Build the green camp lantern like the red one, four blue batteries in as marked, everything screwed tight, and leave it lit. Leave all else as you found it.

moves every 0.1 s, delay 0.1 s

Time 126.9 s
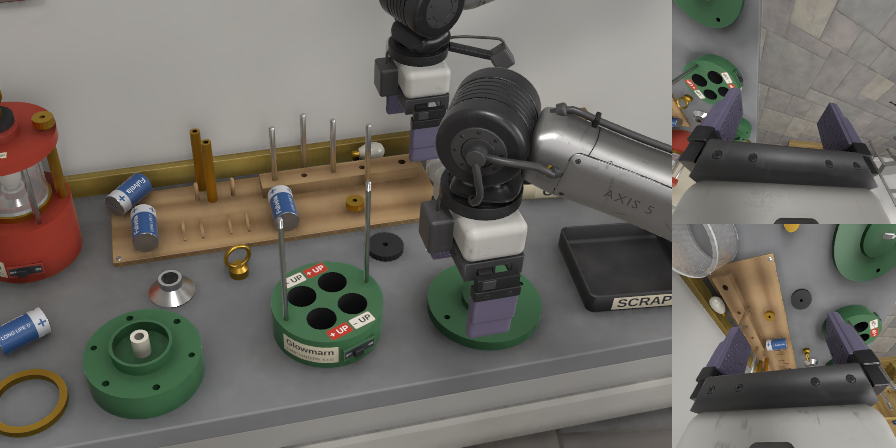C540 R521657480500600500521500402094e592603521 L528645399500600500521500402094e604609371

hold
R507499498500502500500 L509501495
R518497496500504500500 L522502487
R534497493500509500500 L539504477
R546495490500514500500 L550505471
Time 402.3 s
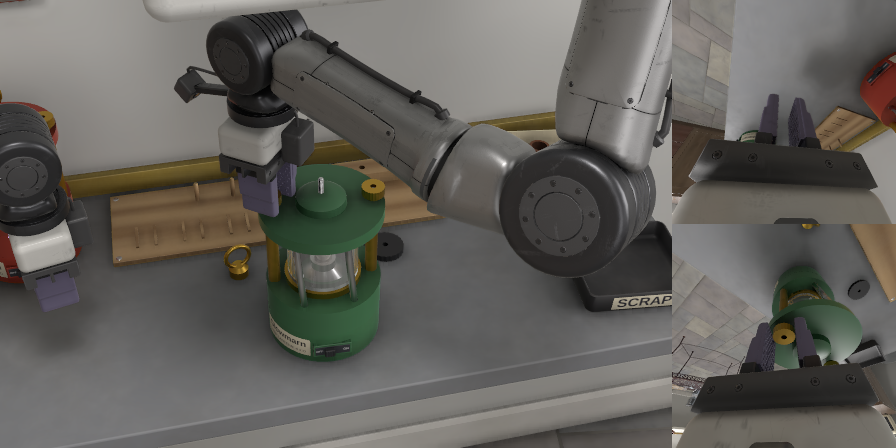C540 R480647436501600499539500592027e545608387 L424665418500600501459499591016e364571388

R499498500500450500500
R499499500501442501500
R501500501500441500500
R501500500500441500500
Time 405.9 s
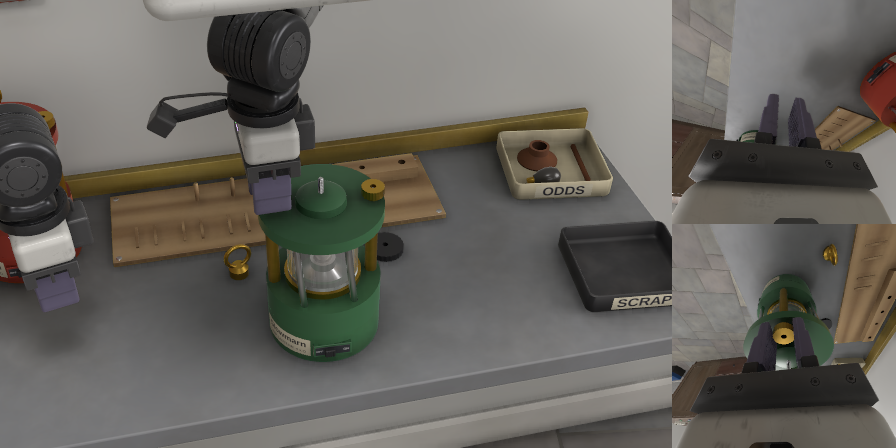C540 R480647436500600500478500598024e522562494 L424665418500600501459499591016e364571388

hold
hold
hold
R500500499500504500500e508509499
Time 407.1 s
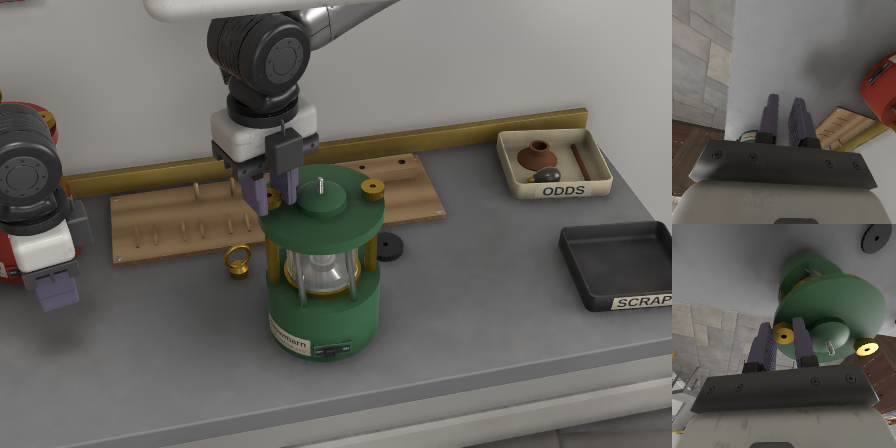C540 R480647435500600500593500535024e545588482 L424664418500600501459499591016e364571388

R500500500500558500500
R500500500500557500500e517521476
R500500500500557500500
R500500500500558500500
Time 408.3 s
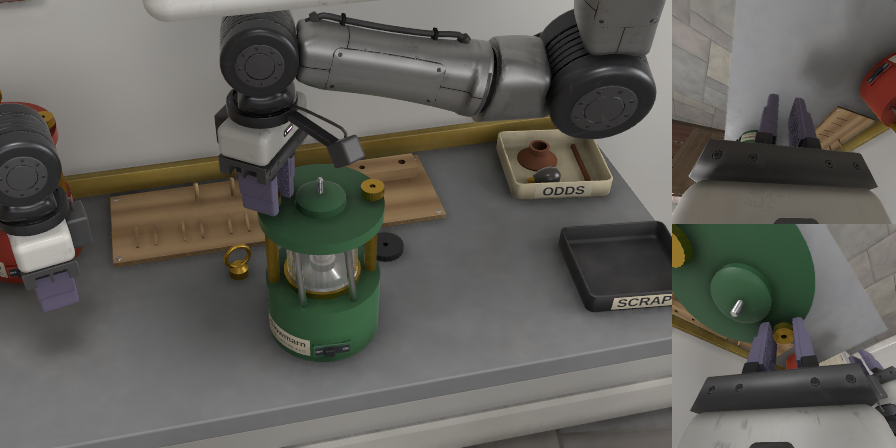C540 R480647436500600500439500420024e560613436 L424665418500600501459499591016e364571388

R500500500500559500500
R500500500500559500500
R500500500500559500500
R500500500500559500500
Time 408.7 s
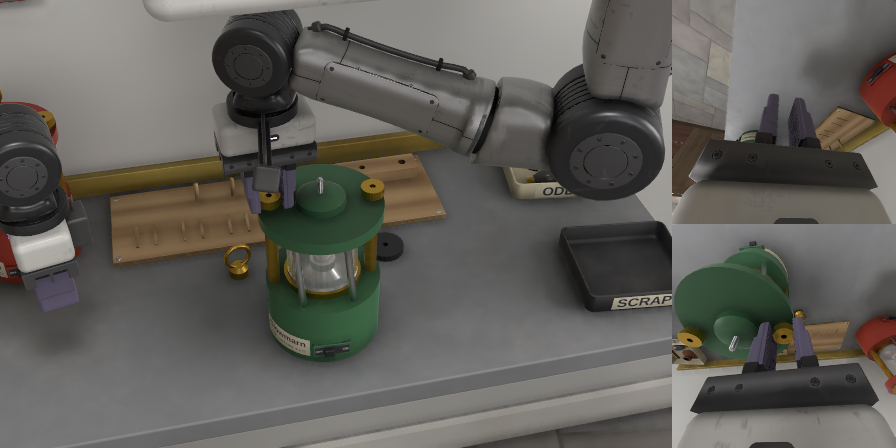C540 R480647436500600500400500495024e557614415 L424665418500600501459499591016e364571388

R500500500500559500500
R500500500500559500500
R500500500500559500500
R500500500500559500500e477487458
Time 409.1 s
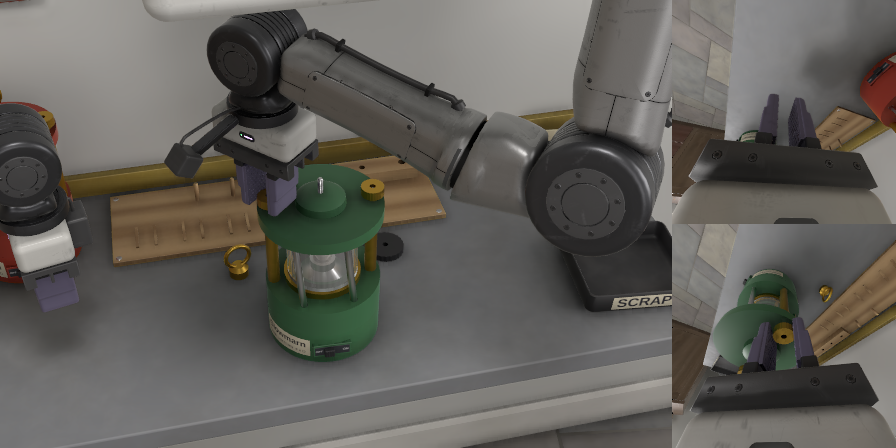C540 R480647436500600500432500573024e549611393 L424665418500600501459499591016e364571388

R500500500500559500500e485491476
R500500500500559500500e494496490
R500500500500559500500e498499498
R500500500500556500500e500500500
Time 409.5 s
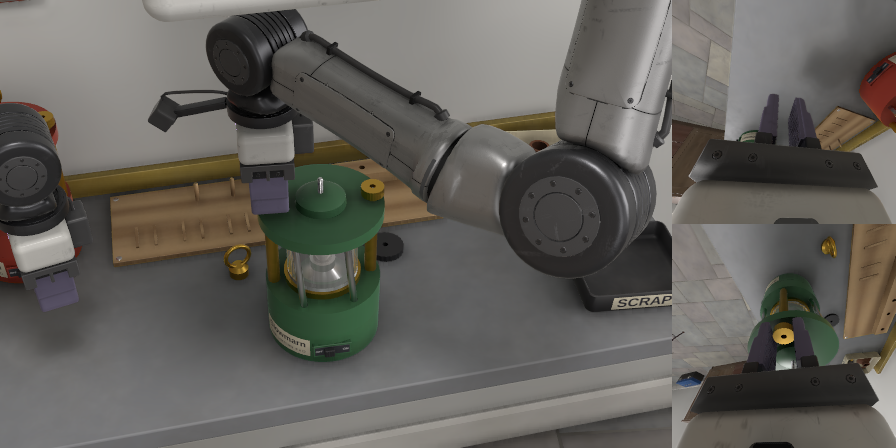C540 R480647435501600500512500599024e545608387 L424665418500600501459499591016e364571388

R500500501500537500500e500500501
R500500501500515500500
hold
hold
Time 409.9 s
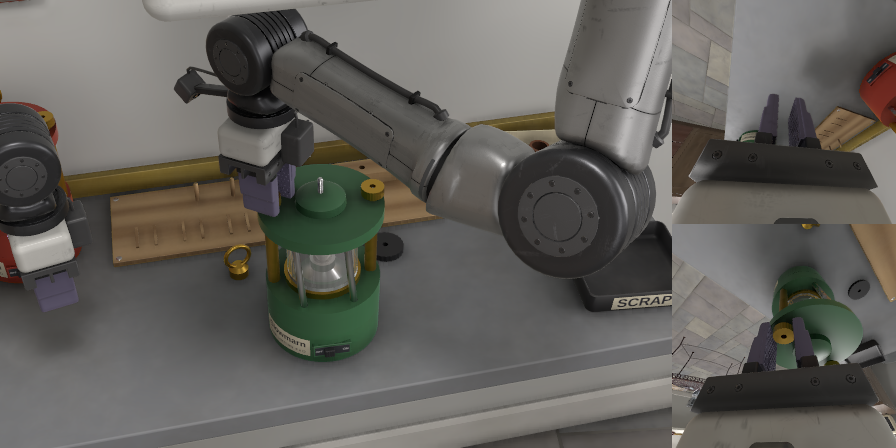C540 R480647435501600500544500590024e544608386 L424665418500600501459499591016e364571388

R500500501500499500510
R500500501500499500504
R500500501500496500510
R500499500500477500500e503503505
R498497500500455501500
R498497500500443501500
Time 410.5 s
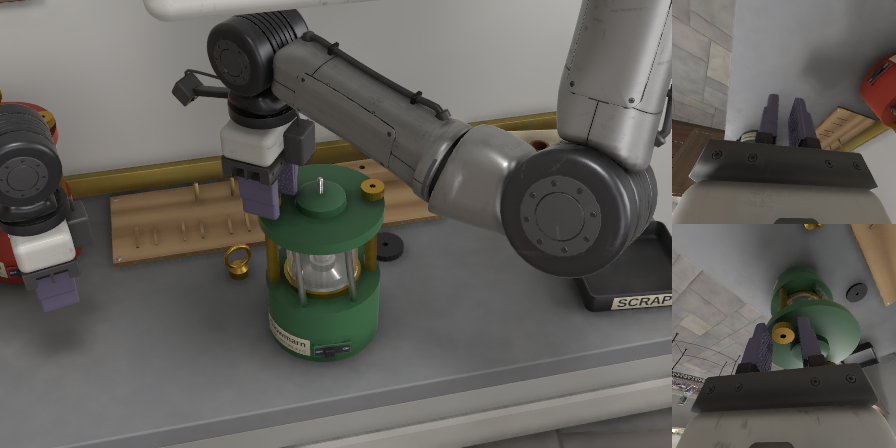C540 R480647435501600500524500597034e547610390 L424665418500600501459499591016e364571388

R499499501500441500500e523513545
R500500500500441500500
R500500500500441500500
R499500500500441500500e517504556
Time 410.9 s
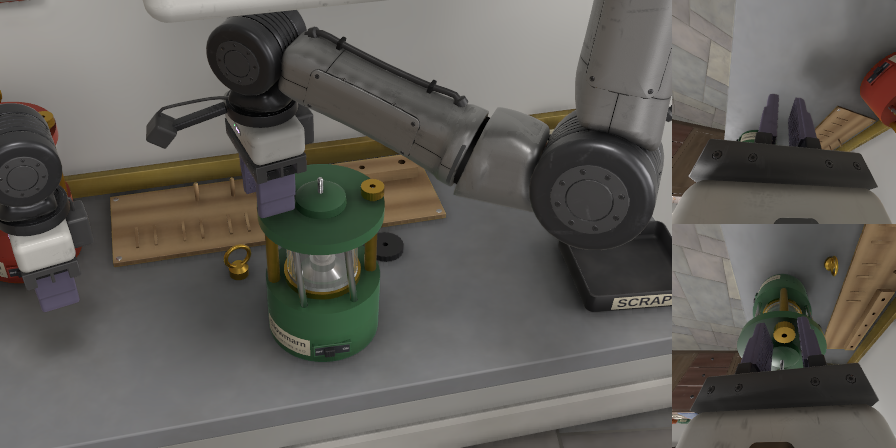C540 R480647435500600501441500581034e555614408 L424665418500600501459499591016e364571388

R499500500500441500500
R501500501499441500500e510497556
R500500499499441500500
R500500501500441500500
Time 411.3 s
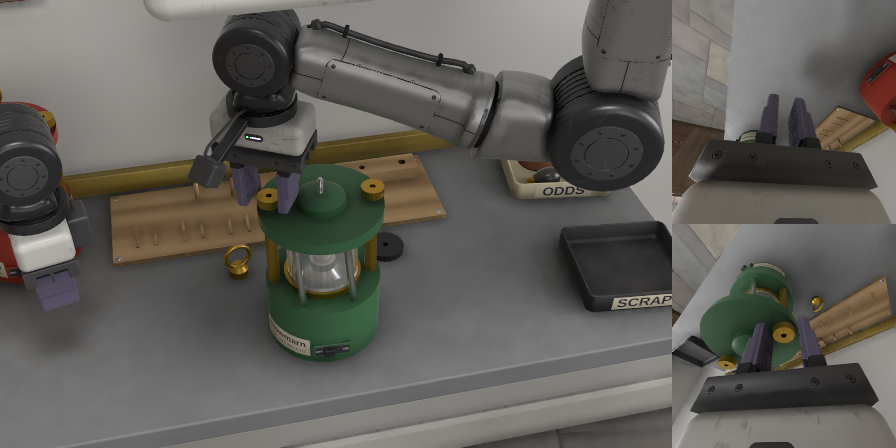C540 R480647435500600501400500507034e560613432 L424665418500600501459499591016e364571388

R499500500500441500500e499489548
R500500500499441500500
R500500501499441500500
R500500500500442500500
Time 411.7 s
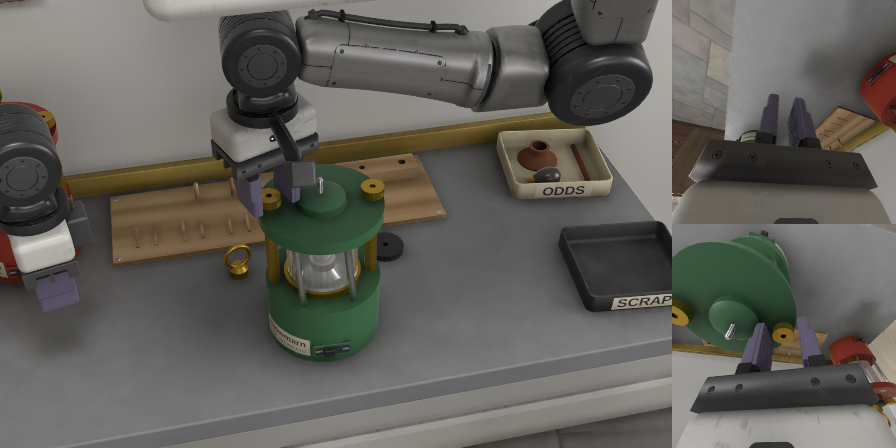C540 R480647435500600500430500428034e560608451 L424665418500600501459499591016e364571388

R500500500500442500500e489481542
R499500500500441500500
R499500500500441500500
R500500499499442500500
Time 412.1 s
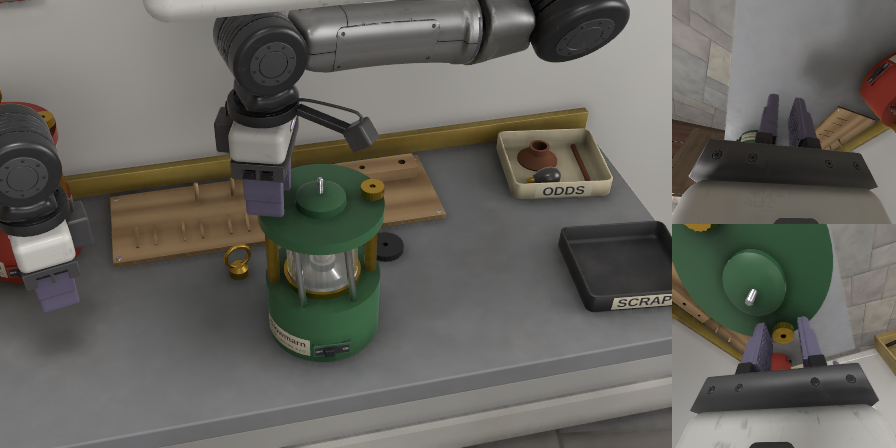C540 R480647436500600501509501400034e555600468 L424665418500600501459499591016e364571388

R500499500499443500500
R500499501500443500500e483478526
R499500500500442500500
R499500499500441500500
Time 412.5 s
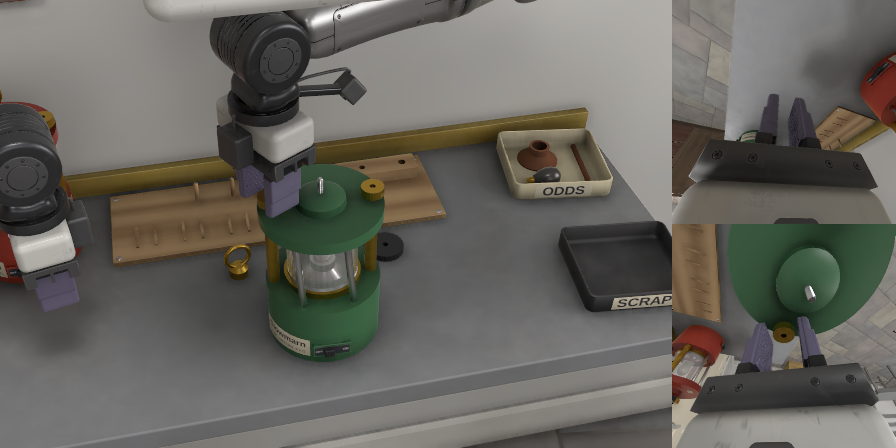C540 R480647436500600500581500441034e547590480 L424665418500600501459499591016e364571388

R500500500500441500500
R500500501500441500500
R500500500500441500500
R500499500500441500500
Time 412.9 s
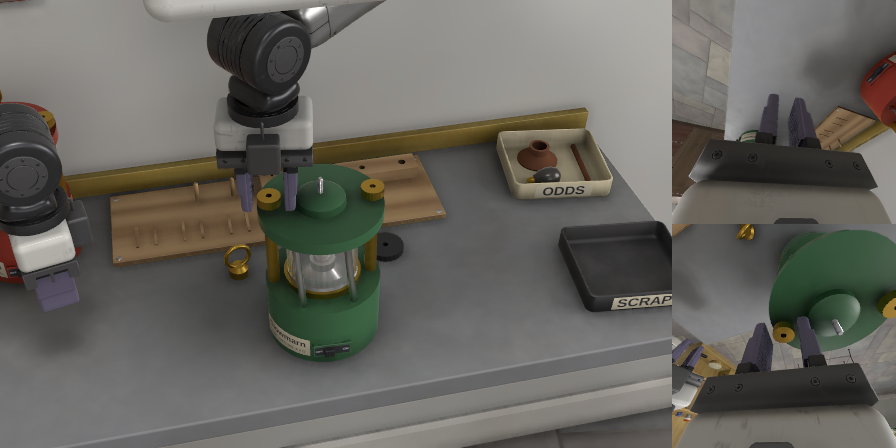C540 R480647435500600500597500524034e537577489 L424665418500600501459499591016e364571388

R500499500500441500500
R500500500500442500500
R500500500500444500494e473472506
R500500500500444499500e485485502
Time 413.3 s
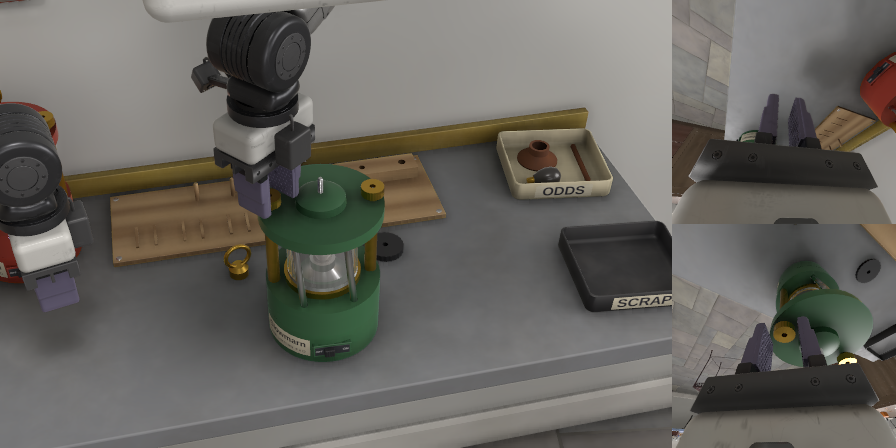C540 R480647435500600500545500589034e524564493 L424665418500600501459499591016e364571388

R500500500500444499486e495495500
R500501499499458500500e501501500
R500500500500480500500
hold
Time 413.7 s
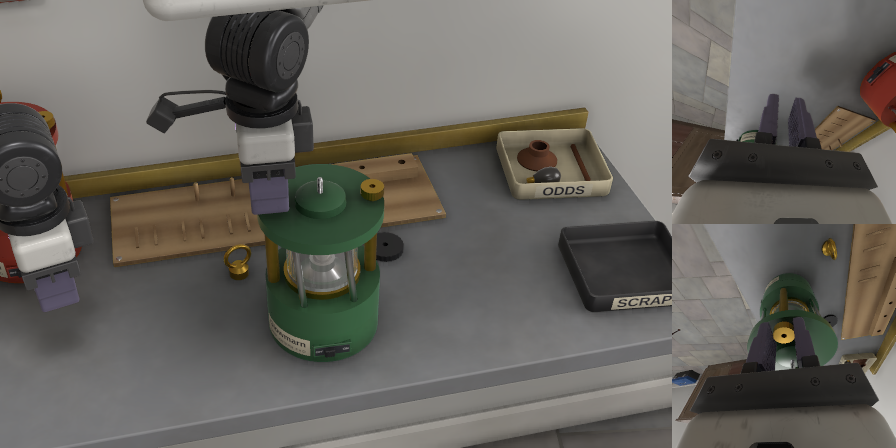C540 R479647436500600500479500598024e523563493 L424665418500600501459499591016e364571388

R500500500500500500500
R500500500500501500495
hold
hold
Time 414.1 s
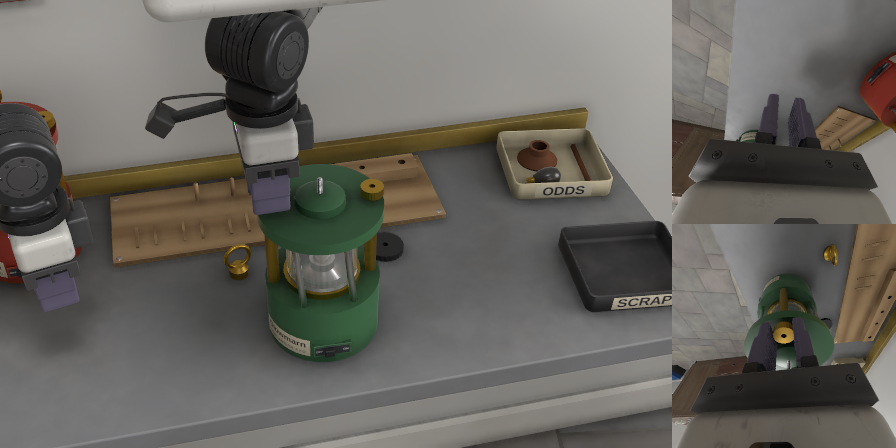C540 R479647436501600500478500598023e523563493 L424665418500600501459499591016e364571388

hold
hold
hold
hold
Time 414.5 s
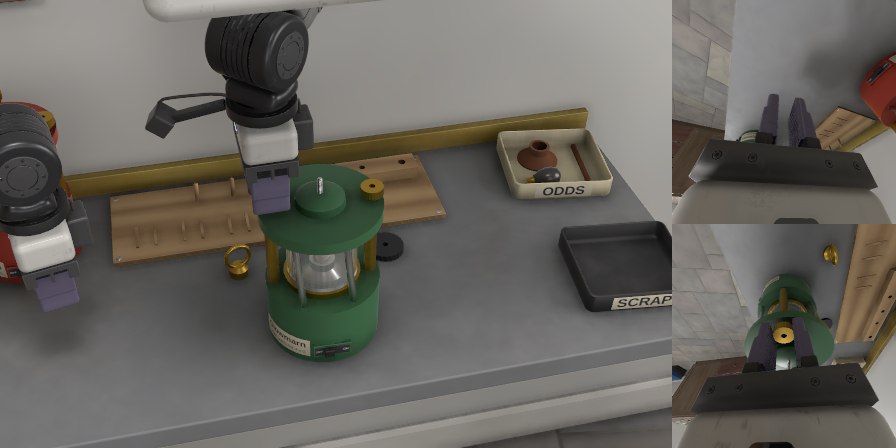C540 R479647436501600500479500598023e523563493 L424665418500600501459499591016e364571388

hold
hold
hold
hold
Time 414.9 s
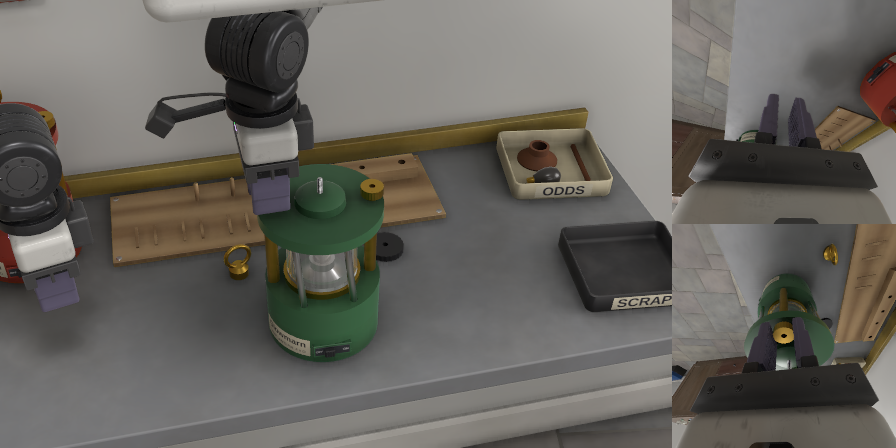C540 R479647436501600500479500598023e523563493 L424665418500600501459499591016e364571388

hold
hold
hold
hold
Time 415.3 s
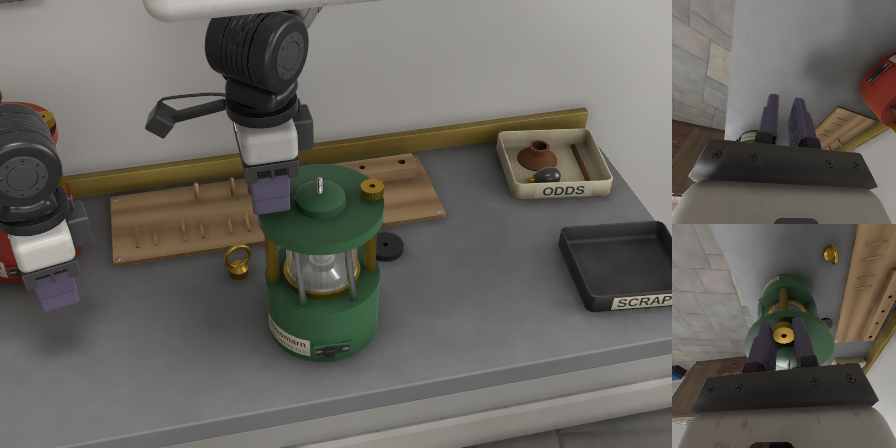C540 R479647436501600500479500598023e523563493 L424665418500600501459499591016e364571388

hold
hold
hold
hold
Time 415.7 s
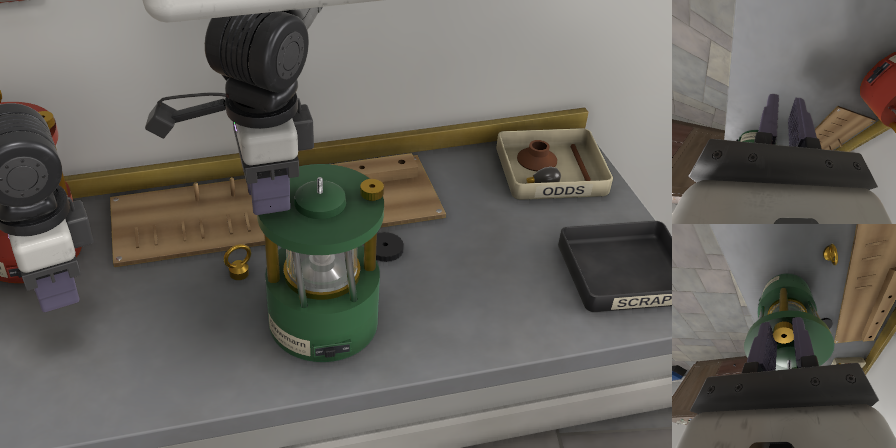C540 R479647436501600500479500598023e523563493 L424665418500600501459499591016e364571388

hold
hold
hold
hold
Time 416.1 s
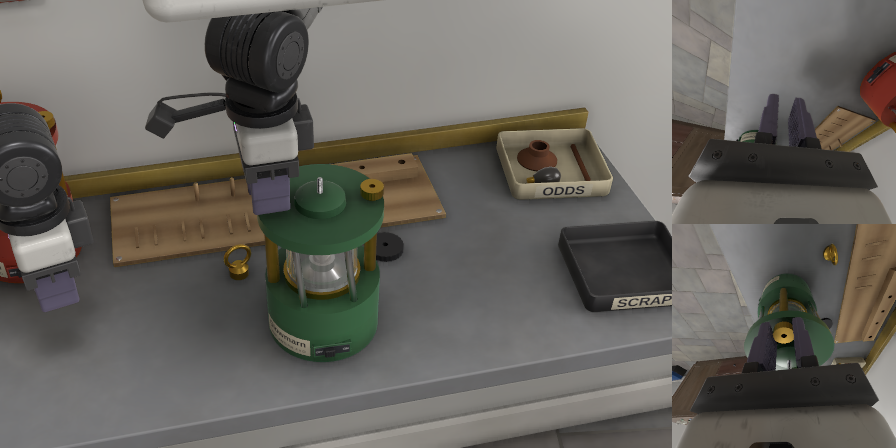C540 R479647436501600500479500598023e523563493 L424665418500600501459499591016e364571388

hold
R500500499500524500500e527528495
R500500500500548500500
R501500499500559500500
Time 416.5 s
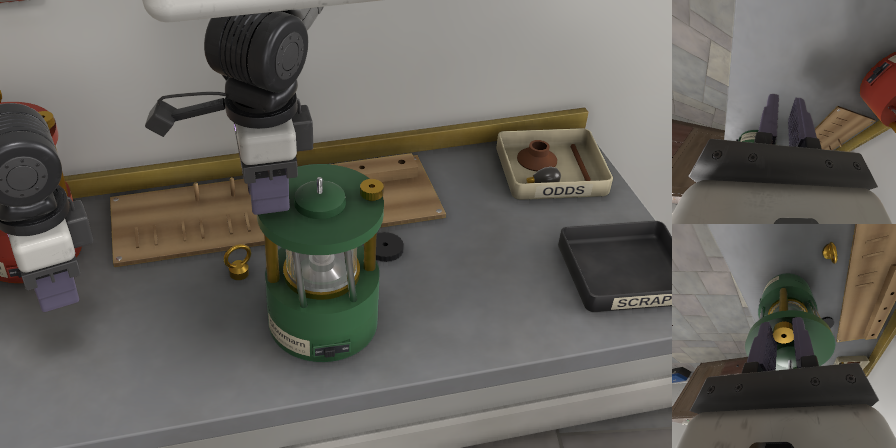C540 R479647436501600500501500600023e531572491 L424665418500600501459499591016e364571388

R500501500500559500500e531533484
R501501500500560500500
R501500500500560500500
R501500500500560500500
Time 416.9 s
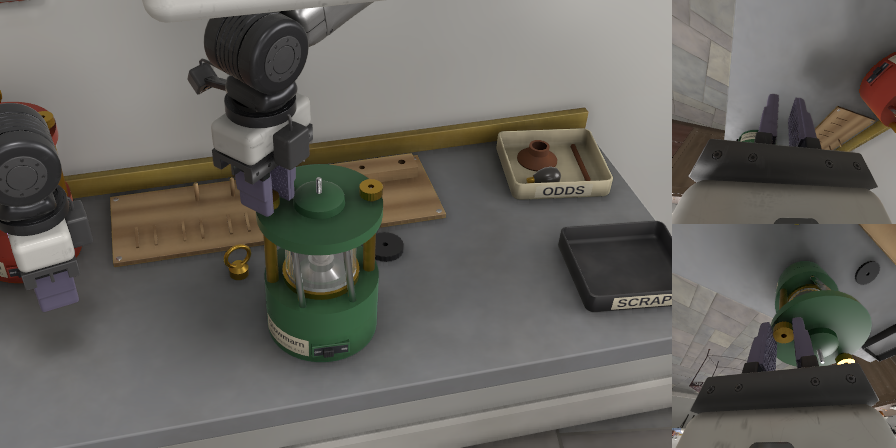C540 R479647435500600500577500564023e543585484 L424664418500600501459499591016e364571388

R501500499500559500500
R501500499500558500500e520524476
R501500499500558500500
R501500500500558500500
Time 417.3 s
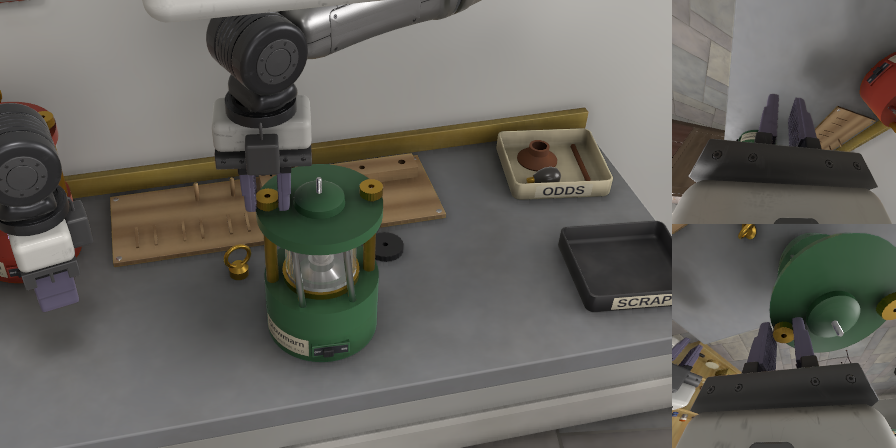C540 R479647435500600500599500484023e552596473 L424665418500600501459499591016e364571388

R501500500500559500500
R501500500500559500500
R501500500500559500500
R501500500500560500500
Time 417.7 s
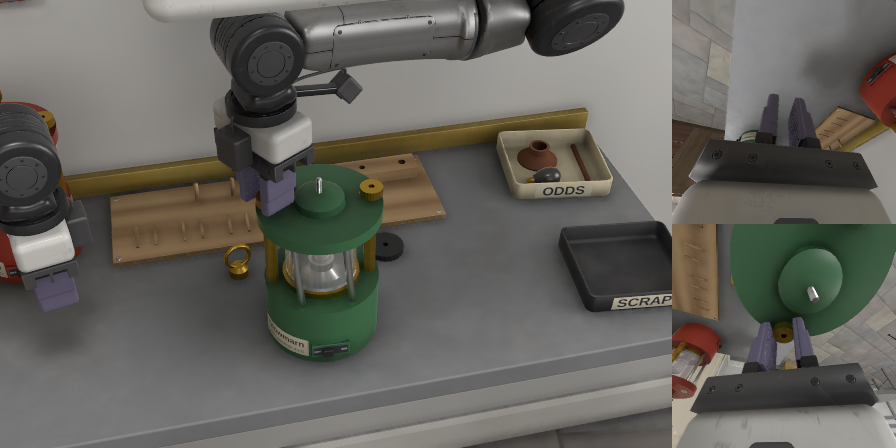C540 R479647436500600500552500415023e558605458 L424664418500600501459499591016e364571388

R501500499500560500500
R501500499500560500500e506514458
R501500499500559500500
R501500500500559500500
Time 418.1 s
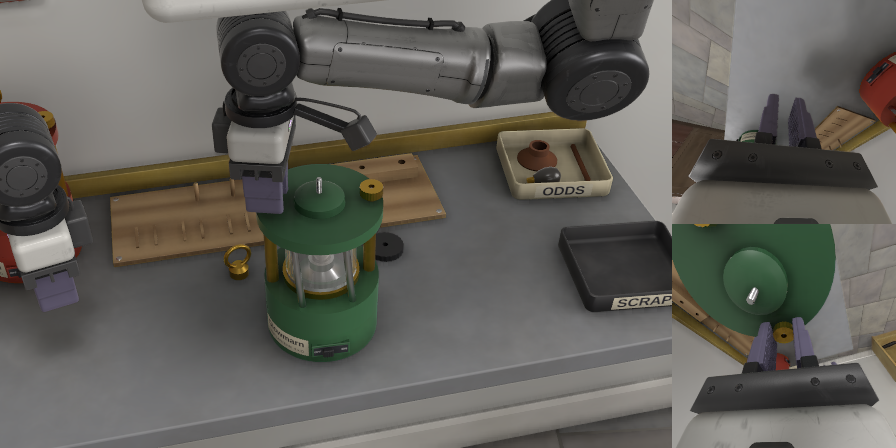C540 R479647436500600500468500405023e560612440 L424664418500600501459499591016e364571388

R501500500500560500500
R501500500500560500500
R501500499500559500500
R501500499500559500500
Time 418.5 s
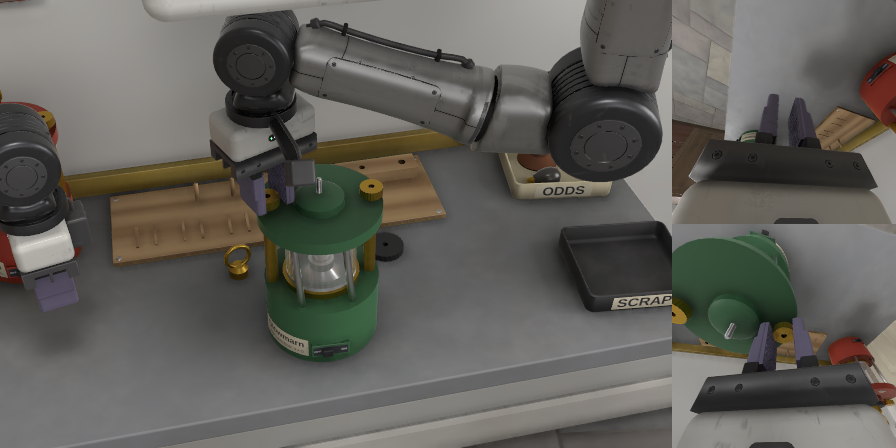C540 R479647436500600500407500463023e558615419 L424665418500600501459499591016e364571388

R501500499500560500500
R501500500500560500500
R501500500500560500500
R501500500500559500500
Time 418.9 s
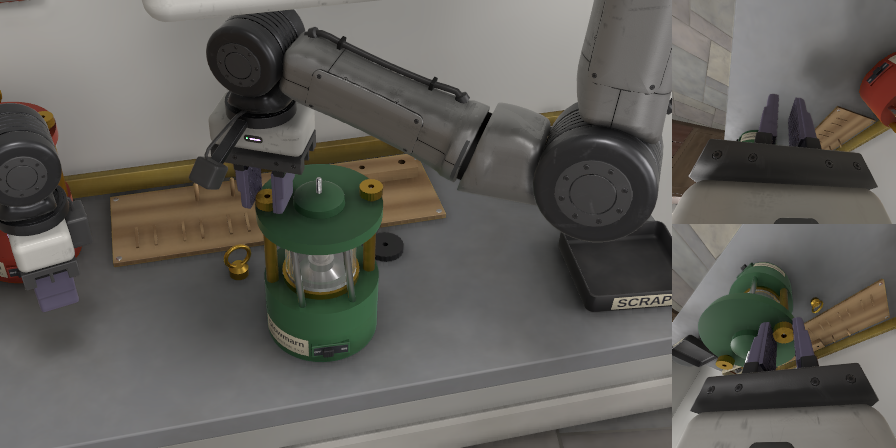C540 R479647436500600501412500547023e550612397 L424665418500600501459499591016e364571388

R501500500500559500500e479487462
R501500500500560500500e488492480
R501500500500560500500e497498494
R501500500500560500500e500500499
